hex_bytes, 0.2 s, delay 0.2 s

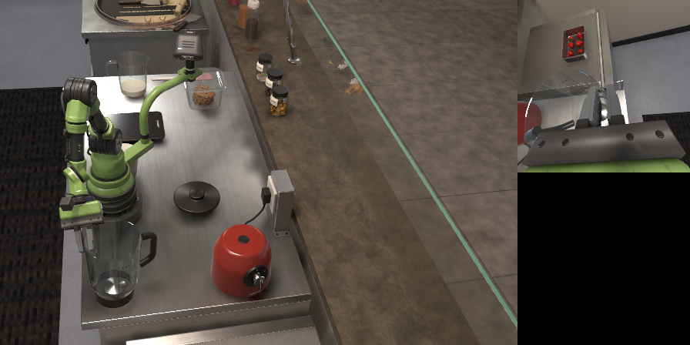R -333 1060 935, 24 61 -76, -97 7 -25, 12. Camera 1278, 5 65 76, 100 -8 0

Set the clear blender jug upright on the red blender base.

84A7FC7D2800800800FF8
